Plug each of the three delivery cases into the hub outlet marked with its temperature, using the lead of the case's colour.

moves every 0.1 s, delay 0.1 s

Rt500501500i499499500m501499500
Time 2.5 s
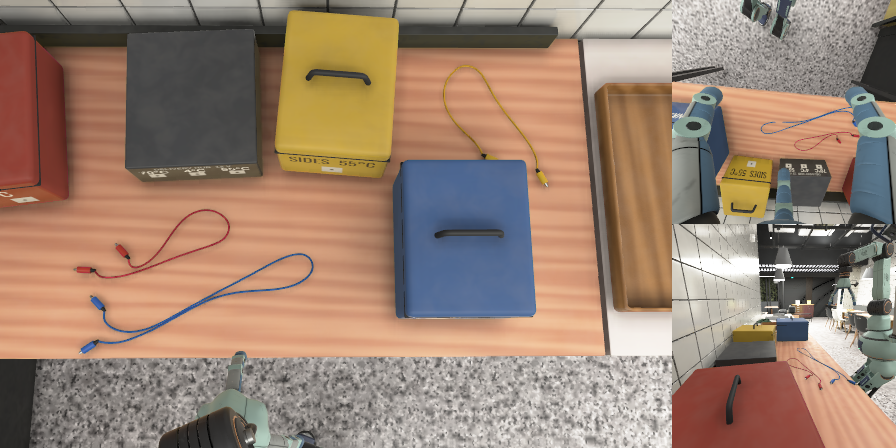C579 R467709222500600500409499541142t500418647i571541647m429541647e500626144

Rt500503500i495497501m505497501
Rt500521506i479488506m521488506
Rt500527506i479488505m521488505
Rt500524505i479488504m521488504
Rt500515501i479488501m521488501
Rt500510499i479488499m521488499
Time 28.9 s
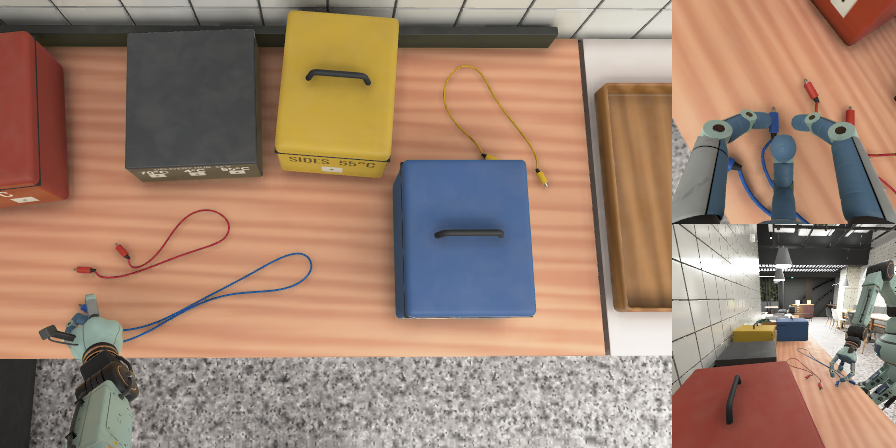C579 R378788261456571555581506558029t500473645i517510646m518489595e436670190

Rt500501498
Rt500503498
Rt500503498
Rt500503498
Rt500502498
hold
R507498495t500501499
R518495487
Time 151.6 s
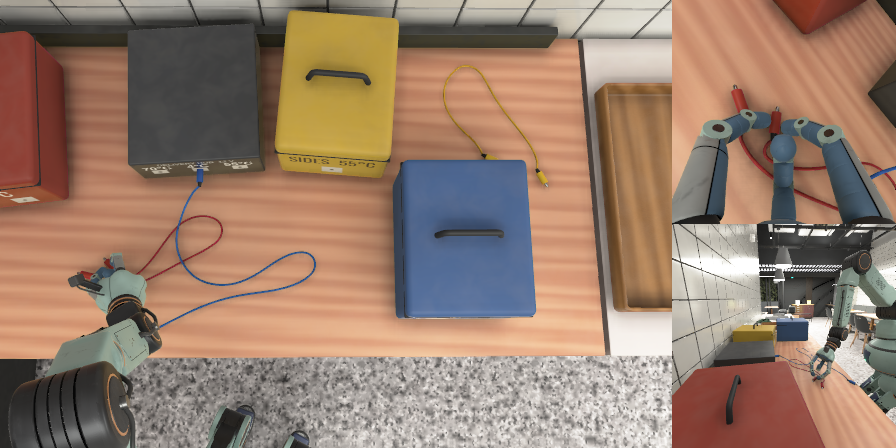C579 R388790284459570558585507552020t500473645i506503643m518489595e428662228

Rt500501498i511506503
Rt500502498i509505502
Rt500503497
Rt500503497
hold
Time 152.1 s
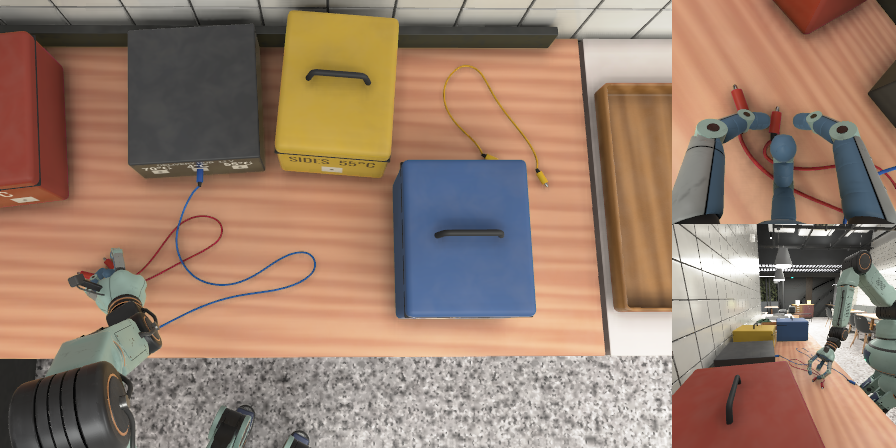C579 R388790284459570558585507552030t500474642i519511646m518489595e428662228

Rt500501499
hold
R500500500500499500500t500501499
R500499499502495499500
R500498499503491498500
R501498499503489498500
R500499499503489498500
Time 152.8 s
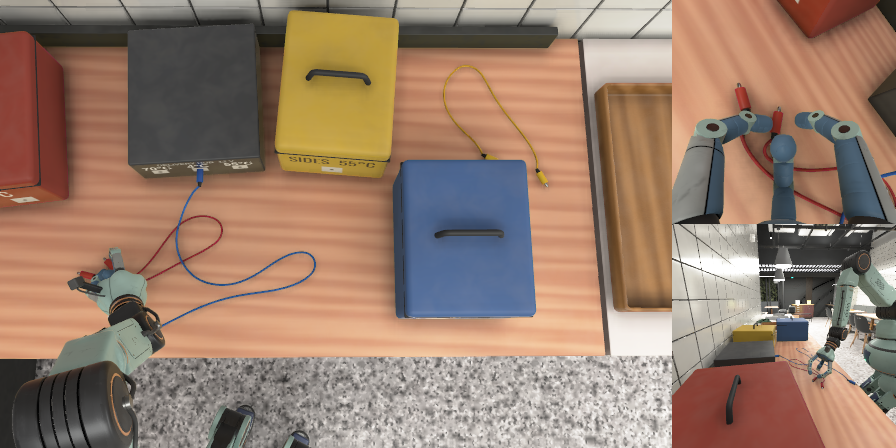C579 R388790284456569557581504558028t500477639i520511647m518489595e429662229

R499504500502493498500
R498510501
R498511501
R499508501
R500506500
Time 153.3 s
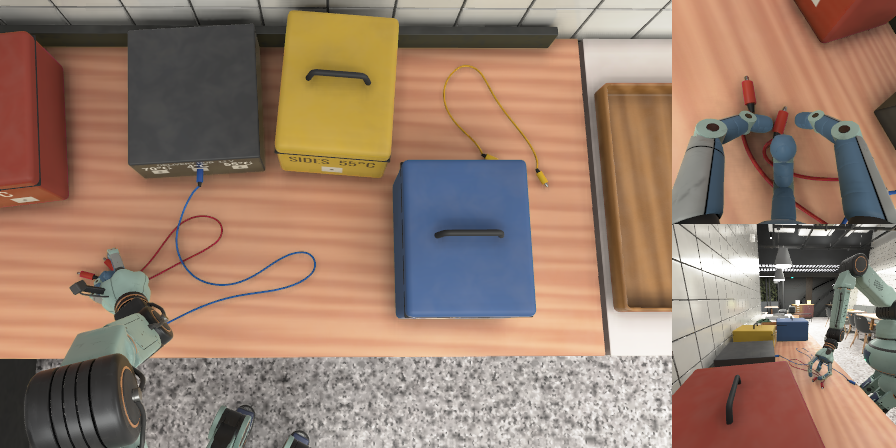C579 R387793284451569554575500567028t500477639i520511647m518489595e430665231

R501504500
Rt500501499
Rt500501498
Rt500500498
R500502500500500500500t500499498
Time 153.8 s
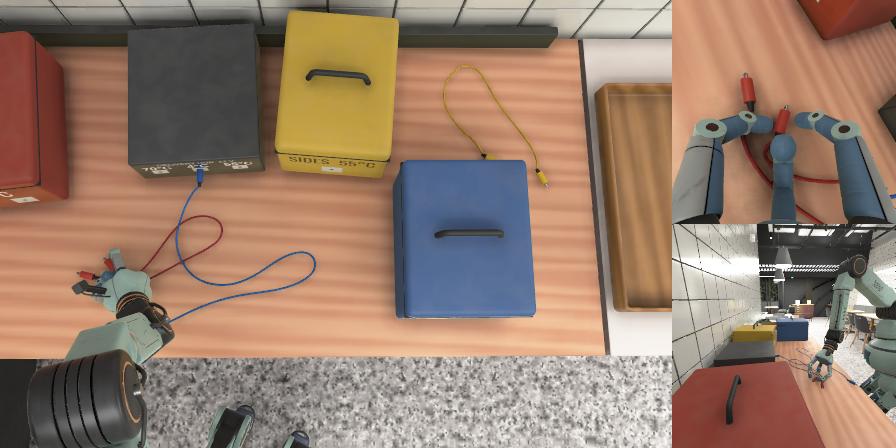C579 R387794284451568554575501567028t500478638i520511647m518489595e430667232

Rt500499498
Rt500501498
Rt500499500i495497501
Rt500502501
Rt500501502i495497501
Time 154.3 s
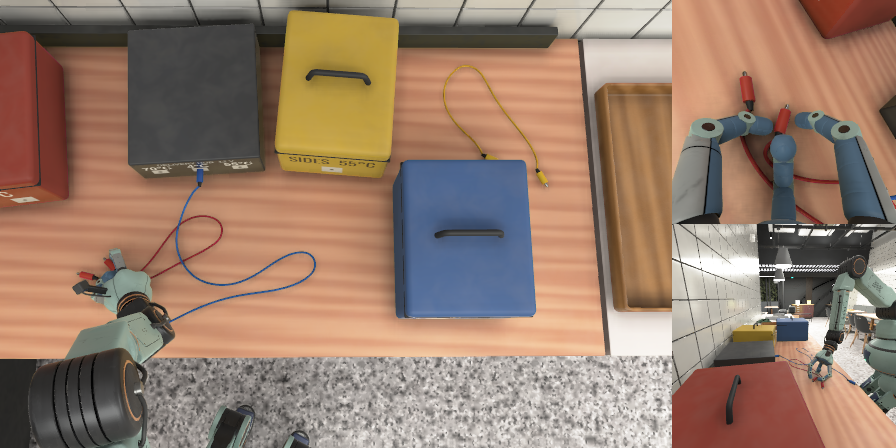C579 R387795284451568554575501566028t500478635i519511647m518489595e430667232

Rt500502502i494496500
R500500500t500503501i493496499
Rt500503500i492496498
Rt500502499i493496498
Rt500499498i491495497
